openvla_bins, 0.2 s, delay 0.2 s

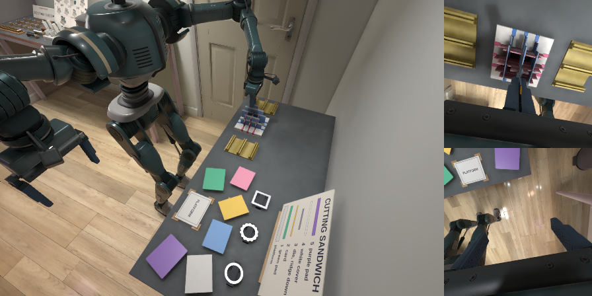R -326 65 452, 0 67 75, -43 67 -60, 110. L 140 -202 970, 0 66 75, -42 68 -60, 1. Base. Camera 1513, 0 -67 -75

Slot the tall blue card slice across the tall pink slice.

128 128 128 128 128 128 255 128 133 133 128 128 128 0 128 128 128
